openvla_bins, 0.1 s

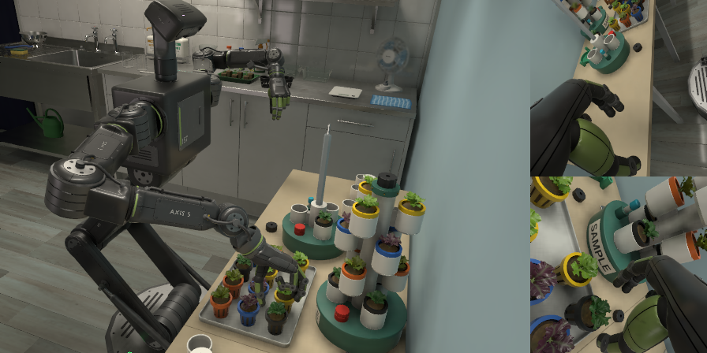R 31 269 898, 5 99 16, 96 -9 28, 63, tips 15 8 124, 24 86 125, 7 86 125, -10 40 66, -22 40 59. L 35 -248 1587, -5 90 43, -19 -44 88, 61, tips 15 -8 124, 23 -85 125, 7 -85 125, -10 -40 66, -21 -39 60. Base. Camera 734, 6 -90 -44

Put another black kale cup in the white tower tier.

128 129 128 128 128 128 169 128 128 128 128 128 128 128 128 128 128 128 128 128 128 128 128 128 128 128 128 128 163 128 128 128 128 128 128 128 128 128 128 128 128 128 128 128 128 128 128
